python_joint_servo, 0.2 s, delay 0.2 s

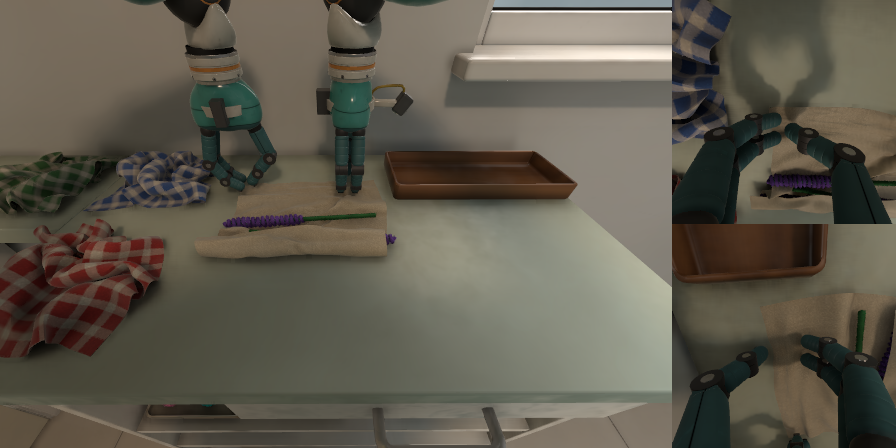R joints 85 17 -79 47 85 -77 -132, 562 -20 826, 1 0 -100, -100 1 -1, 35, tips 0 -26 146, 12 26 147, -12 26 147. L joints 86 38 -90 67 -86 70 -39, 550 147 825, 0 0 -100, 10 -100 0, 2, tips 0 9 141, 12 -11 143, -12 -10 144. Torso joints 486. Base. Head 0 42. Camera 192 0 1049, 74 0 -67, 0 -100 0
right.servo_j([1.488, 0.289, -1.373, 0.815, 1.480, -1.346, -2.310])
right.gripper.move(0.035)
right.move_thumb(0.000, -0.026, 0.146)
right.move_index(0.012, 0.026, 0.147)
right.move_middle(-0.012, 0.026, 0.147)
left.servo_j([1.500, 0.663, -1.576, 1.167, -1.499, 1.217, -0.676])
left.gripper.move(0.002)
left.move_thumb(0.000, 0.009, 0.141)
left.move_index(0.012, -0.011, 0.143)
left.move_middle(-0.012, -0.010, 0.144)
torso.move(0.486)
base.move(0.000, 0.000, 0.000)
head.move(-0.002, 0.733)

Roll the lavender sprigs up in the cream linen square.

right.servo_j([1.515, 0.323, -1.402, 0.876, 1.524, -1.355, -2.277])
right.gripper.move(0.042)
right.move_thumb(0.000, -0.031, 0.146)
right.move_index(0.012, 0.028, 0.147)
right.move_middle(-0.012, 0.030, 0.147)
left.servo_j([1.522, 0.673, -1.577, 1.197, -1.488, 1.242, -0.483])
left.gripper.move(0.038)
left.move_thumb(0.000, 0.029, 0.145)
left.move_index(0.012, -0.028, 0.147)
left.move_middle(-0.012, -0.028, 0.147)
